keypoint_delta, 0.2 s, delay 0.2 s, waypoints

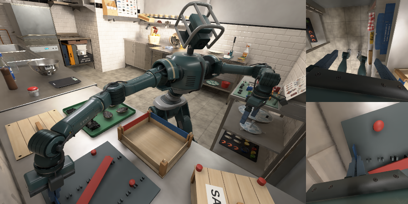R -277 503 226, -11 98 -14, 64 18 75, 3. L 523 390 567, 0 100 0, -82 0 -57, 110. Base. Camera 543, 4 51 86, 100 -8 0

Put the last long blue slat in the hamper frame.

R502472500501501504494500497 L500500500 B500500500
